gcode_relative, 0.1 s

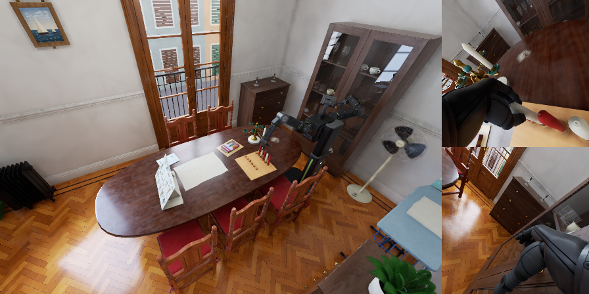R 215 -644 343, 0 0 -100, 100 0 0, 81, tips 13 -10 103, 18 89 104, 3 90 105, -11 90 102, -24 88 86. L 240 549 150, 0 0 -100, -65 76 0, 13, tips 13 -25 105, 20 -52 105, 5 -50 105, -8 -35 48, -18 -34 43. Base. Camera -796 1778 1497, 63 -41 -66, -52 -85 3

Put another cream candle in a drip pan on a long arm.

T2 G91 G1 X0.2 Y0.1 Z22.3 A0.0 B0.0 C0.0 S0.0
